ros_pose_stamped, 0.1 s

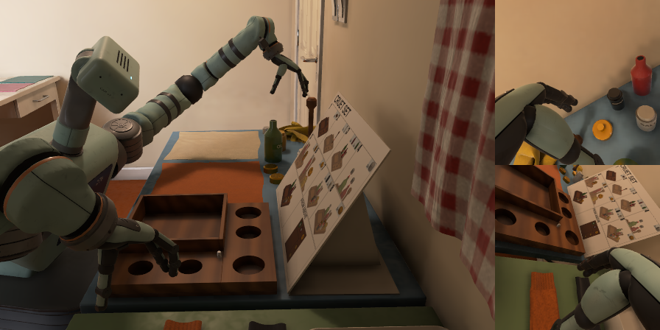R 454 -359 141, 0 -1 -100, 57 82 0, 81, tips 13 -10 103, 18 89 104, 3 90 105. L 599 483 212, -4 -30 -95, -96 -25 12, 81, tips 13 10 103, 18 -89 104, 3 -90 105. Base. Camera 671 -783 482, -15 92 -37, 99 15 -2
right_pose: {position: {x: 0.4543, y: -0.3589, z: 0.1409}, orientation: {x: 0.300, y: 0.954, z: -0.003, w: 0.001}}
right_gripper: {position: 0.0806}
right_thumb: {thumb_x: 0.0127, thumb_y: -0.0104, thumb_z: 0.1033}
right_index: {index_x: 0.0178, index_y: 0.0891, index_z: 0.1043}
right_middle: {middle_x: 0.0034, middle_y: 0.0897, middle_z: 0.1053}
left_pose: {position: {x: 0.5986, y: 0.4826, z: 0.2124}, orientation: {x: 0.788, y: -0.596, z: 0.076, w: 0.133}}
left_gripper: {position: 0.0806}
left_thumb: {thumb_x: 0.0127, thumb_y: 0.0104, thumb_z: 0.1033}
left_index: {index_x: 0.0178, index_y: -0.0891, index_z: 0.1042}
left_middle: {middle_x: 0.0035, middle_y: -0.0896, middle_z: 0.1052}
base: {forward: 0.0000, left: 0.0000, turn_left: 0.000}

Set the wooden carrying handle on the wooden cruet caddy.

right_pose: {position: {x: 0.4536, y: -0.3589, z: 0.1409}, orientation: {x: 0.300, y: 0.954, z: -0.003, w: 0.001}}
right_thumb: {thumb_x: 0.0126, thumb_y: -0.0103, thumb_z: 0.1033}
right_index: {index_x: 0.0178, index_y: 0.0890, index_z: 0.1043}
right_middle: {middle_x: 0.0034, middle_y: 0.0896, middle_z: 0.1053}
left_pose: {position: {x: 0.6202, y: 0.4960, z: 0.2095}, orientation: {x: 0.803, y: -0.584, z: 0.057, w: 0.106}}
base: {forward: -0.0001, left: -0.0001, turn_left: 0.000}
